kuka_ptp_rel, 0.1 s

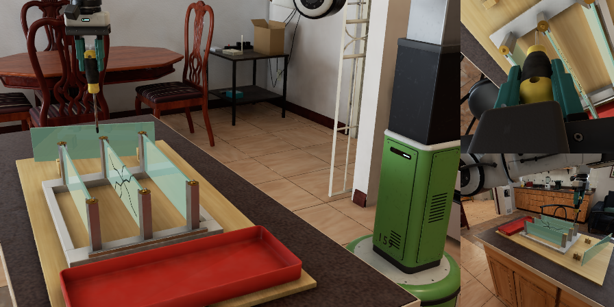R joints 54 100 -90 98 100 -89 154, 884 -121 315, 0 -1 -100, -94 35 0, 31. Torso joints 564. Base. Camera 1110 1123 551, -40 -85 -35, -90 43 1

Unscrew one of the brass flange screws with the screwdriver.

PTP_REL {A1 0.23, A2 0.27, A3 -0.32, A4 0.74, A5 0.30, A6 0.13, A7 0.44}
GRIP(21.9)
